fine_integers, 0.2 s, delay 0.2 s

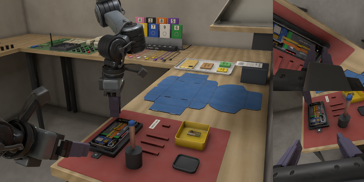R 272 -216 103, 0 82 -57, 100 0 -1, 90. L 238 53 55, -2 0 -100, -34 94 0, 18. Base. Camera 641 -583 426, -42 83 -37, 89 45 -2
27198,-21554,10265,-16435,-16405,-8481,8969,23780,5331,5502,5381,-30783,25,1785,0,0,0

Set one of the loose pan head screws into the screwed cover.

27193,-21532,10273,-16435,-16405,-8481,8969,23783,5328,4198,5529,-30756,24,985,-10,16,0
